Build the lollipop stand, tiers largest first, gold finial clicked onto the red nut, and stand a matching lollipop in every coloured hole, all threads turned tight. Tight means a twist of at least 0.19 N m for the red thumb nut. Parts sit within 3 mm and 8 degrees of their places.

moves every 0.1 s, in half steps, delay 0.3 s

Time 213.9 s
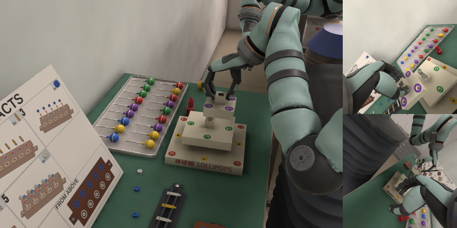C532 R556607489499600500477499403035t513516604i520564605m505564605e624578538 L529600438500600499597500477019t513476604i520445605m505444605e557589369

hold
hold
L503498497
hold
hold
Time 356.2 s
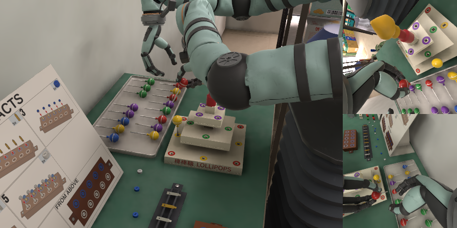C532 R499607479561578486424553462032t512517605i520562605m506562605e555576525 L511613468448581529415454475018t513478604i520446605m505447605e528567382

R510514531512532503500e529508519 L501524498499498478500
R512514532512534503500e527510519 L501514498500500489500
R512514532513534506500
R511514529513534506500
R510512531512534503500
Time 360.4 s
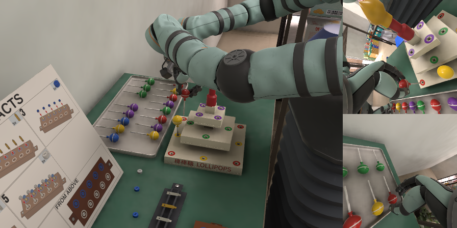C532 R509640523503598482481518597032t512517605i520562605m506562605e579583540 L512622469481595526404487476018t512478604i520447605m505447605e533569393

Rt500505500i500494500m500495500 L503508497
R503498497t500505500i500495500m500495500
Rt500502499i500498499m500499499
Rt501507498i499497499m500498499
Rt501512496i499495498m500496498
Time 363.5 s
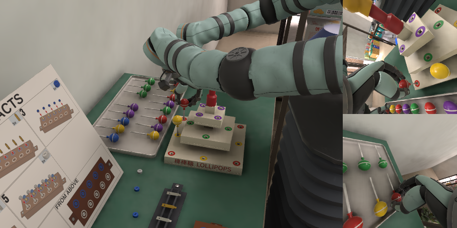C532 R509643523503598482481518597018t512524604i520555605m505554605e580584539 L512629469481595526404487476019t512479604i520447605m505447605e534569394

L509458489499502506500t500504500i500494500m500494500e477476472
L510458487499506517500t500503500
L511466490497512527500
L510470493495512531500
L508470497494512532500m500499500
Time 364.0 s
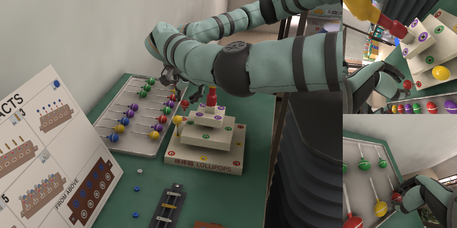C532 R509643523503598482481518597018t512524604i520555605m505554605e580584539 L513624468479594526404485477026t512482604i520442605m505442605e531566390

L508470497496512533500t501500500
L506470496497512531500
L504470495495512531500
L504472495496512529500
L505482498498508519500
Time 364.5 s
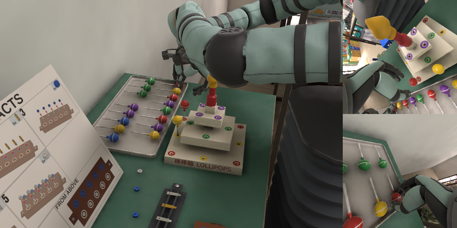C532 R509643523503598482481518597018t512524604i520555605m505554605e580584539 L514615467453584527412454490032t512483604i520439605m505438605e526556385

hold
L501496498
R501496498
hold
hold
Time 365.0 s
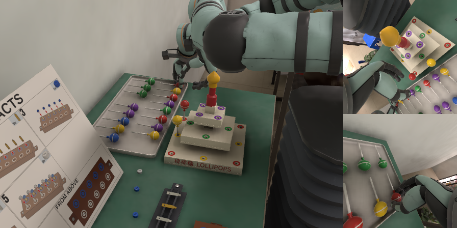C532 R509643523503598482481518597018t512524604i520555605m505554605e580584539 L514611467441575529421439497032t513483604i520439605m505438605e525551385

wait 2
Re486476507
Re473448516
Re467436516
Re466436513
Re466440507
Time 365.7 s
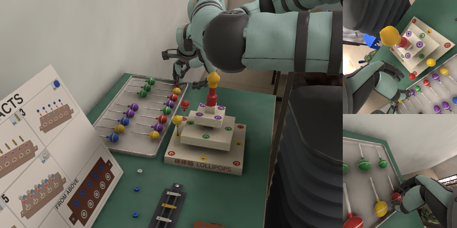C532 R509643523503598482481518597018t512524604i520555605m505554605e579582540 L514610467441575529421439497032t513483604i520439605m505438605e525551385

Re466442502
Re466442498
Re466444493
Re466448489
R501496498501500498500e467456485
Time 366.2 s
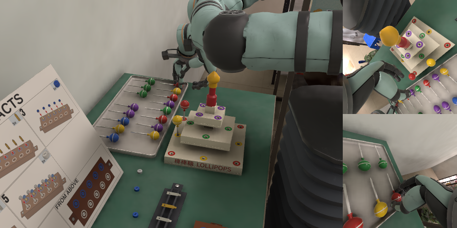C532 R509643523503598483481518597018t512524604i520555605m505554605e570564543 L514611467441575529421439497032t513483604i520439605m505438605e525551385

R503496499e479474488
hold
hold
hold
hold
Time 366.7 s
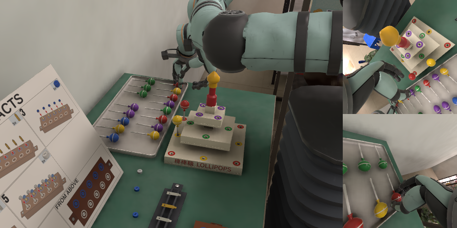C532 R509643523503598483481518597018t512524604i520555605m505554605e562552541 L514611467441575529421439497032t513483604i520439605m505438605e525551385

hold
hold
hold
R500470491501500498500 L503486497498504514500
R498446479502498496500 L504474495496510529500
R496436454504492486500 L506470492494512532500
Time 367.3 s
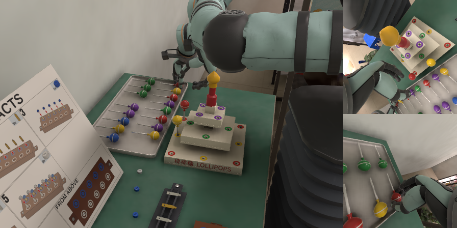C532 R509643523503598483481518597018t512524604i520555605m505554605e562551541 L514611467441575529421439497032t513483604i520439605m505438605e525551385

R493436429507488475500 L505472489494512532500
R488440415507488470500 L503476484497512531500
R485444408508488468500 L503482479497512531500
R486448404508486468500 L501488474494512532500
R488450405507486470500 L497496472494512532500
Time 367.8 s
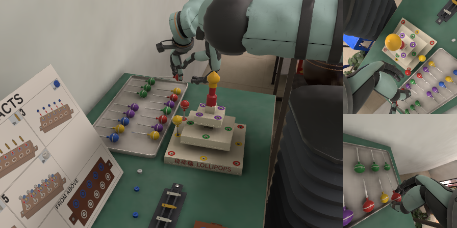C532 R508629511517598487478517596018t512524604i520555605m505554605e557545537 L514604466426559532440421506032t513483604i520439605m505438605e525545385

R488450405507488470500 L490504482496512529500
R488452405507488470500 L484508491497510525500
R488454405507486470500 L489504495497506516500
R487454407507486470500
R490458414507488475500
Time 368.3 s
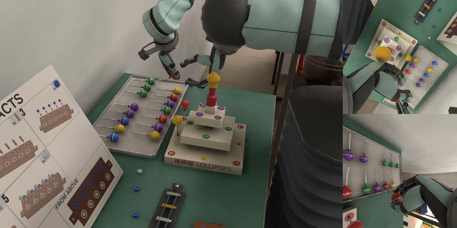C532 R504616486546589497471518594018t512524604i520555605m505554605e539539515 L512603461416537540466407515032t513483604i520439605m505438605e524541383

R493466429505492478500
R497478459503496488500
R502490486
hold
Rt500512497i499492498
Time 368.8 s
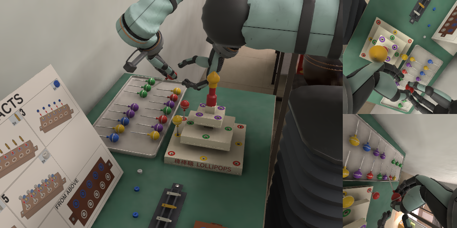C532 R501605464566575507466521592018t512524604i520555605m505554605e531535486 L510603461415533540471406516032t513483604i520439605m505438605e524541384

L500498496
R502498496500500500500 L487504499504506500500
L474510504509510500500
L475508506506508501500
L483504508t500497500i500501500m500502500
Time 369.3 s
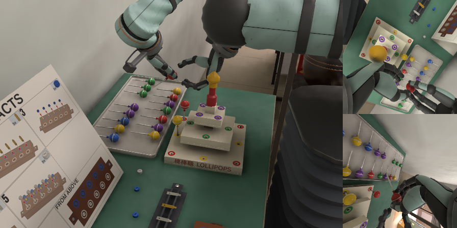C532 R502605464566575508466521592018t512523604i520554605m505554605e531535485 L510603461415533541471406516032t513483604i520439605m505438605e524541384

R504496502 L490502507t500491500i500507500m500508500
L498500504t500495500i500509500m500510500
Rt502513496i498493498 L502498501t500496500i500504500m500505500
Lt500501500i500504500m500503500
L501498498t500495499i499500500m500501500
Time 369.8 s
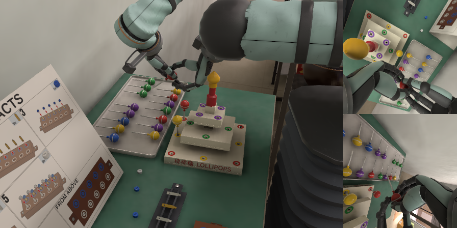C532 R501605464566575508466521592018t511523604i520554605m505554605e531535485 L504606463417531546472405514023t513479605i520443605m505443605e524545382

Rt501510498i499494499m500496499 Lt501489497i499503499m500503498
Rt500503500i500498500m500499500 Lt501484496i499504499m500505498
Rt500499500i501500500m500501500 Lt501486496i499505498
Rt500499500i500501500 Lt501486496i499506498m500506498
R500494500502502501500t500498499i500502499m500502499
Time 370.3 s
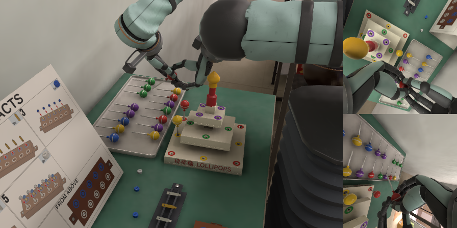C532 R501605464566575508466521592018t512523604i520555606m505555605e531535485 L504606463417531546472405514019t513478604i520446605m505447605e524545382

R488480497t500498500m500502500 Lt501487497
R475468497t500495500i500505500m500505500 L503492499501500498500
R461466513498502505500t500496500 L512468497500500491500
R452472533496506514500t501497500 L522442495498502484500
R450488558495508522500t501499500m500502500 L514422489498502475500
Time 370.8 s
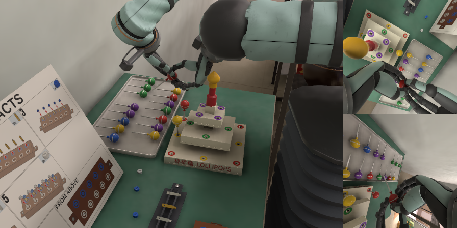C532 R499602464566575507467520592024t512520604i520557605m505557605e531534483 L504606463417531546472405514018t513477604i520445605m505447605e524545382

R458508580495510526500 L503414475499502469500
R485528587494512528500 L497432448498504466500
R514546585493512530500 L491458422496504465500
R535556579493510530500e534516614 L489480407497502463500
R548558574493510530500e543522609 L490500406499502464500
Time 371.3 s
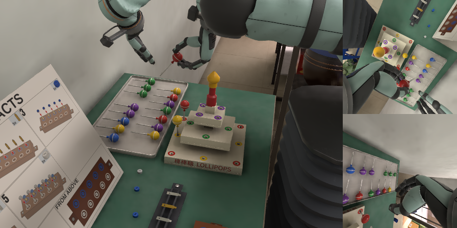C532 R487602481550586498471519594032t513517604i520561606m505562605e533534496 L507588456428552546450415517018t513476604i520445605m505447605e522532372

R552560569494512528500 L490526414498502466500
R555562568494512528500 L492550426496502465500
R554566566492512527500 L494572449497502463500
R551566562492512527500 L494584469499502464500
R541566551494510524500 L496588485498502466500
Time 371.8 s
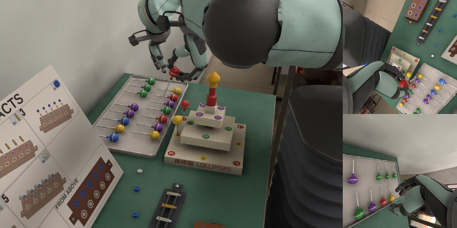C532 R498620501523597489476517596032t513517604i520561606m505562605e546539525 L504593433450574546425437521018t513477604i520445605m505447605e523537350

R528558535496508518500 L499584493496502470500
R517532516 L500570496497502477500
L500554496500502485500
L502528496
R502496496 L503506497500500500500
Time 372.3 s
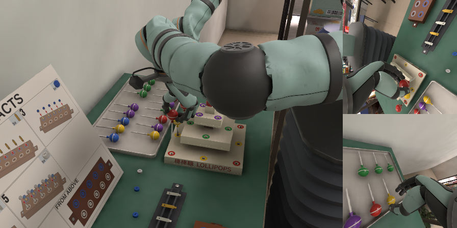C532 R507636513504598483481518596032t513517604i520561606m505562605e556545536 L504615429474586545411461523018t513477605i520445605m505447605e523551352

R503498499499500502500
hold
R501496498
hold
hold
